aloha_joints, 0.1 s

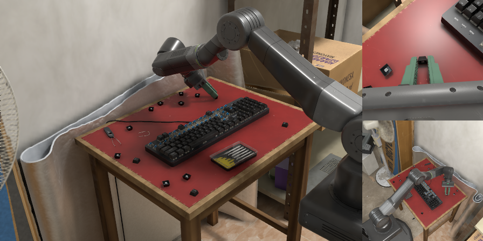R joints -2 71 41 -28 97 -43, 689 -136 22, -42 -48 -77, -76 65 0, 18. Torso joints 323. Base. Camera -246 918 710, 63 -60 -49, -71 -71 -5
[-0.039, 1.244, 0.709, -0.488, 1.684, -0.753, 0.16, 0.323, 0.000, 0.000, 0.000]

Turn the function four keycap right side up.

[-0.039, 1.251, 0.712, -0.489, 1.676, -0.756, 0.14, 0.323, 0.000, 0.000, 0.000]
